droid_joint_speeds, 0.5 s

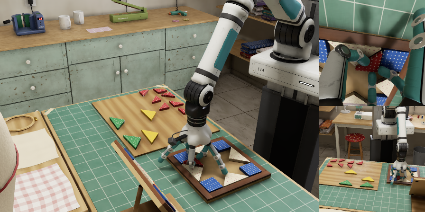R joints 1 44 103 0 33 149, 589 -8 29, 0 0 -100, -86 -50 0, 25, tips 0 -20 132, 105 -34 136, 12 17 133, -12 17 133, -105 -34 136. Torso joints 767. Base. Camera 1314 585 727, -61 -64 -47, -73 69 1

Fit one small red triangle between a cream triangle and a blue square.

[0.01, 0.02, -0.02, 0.00, 0.00, -0.01, 0.86, 0.000, 0.000, 0.000, 0.009, -0.003, -0.008, 0.000, 0.000, 0.000, -0.002, -0.001, 0.000, -0.008, -0.002, -0.007, 0.000, 0.000, 0.000, 0.000]
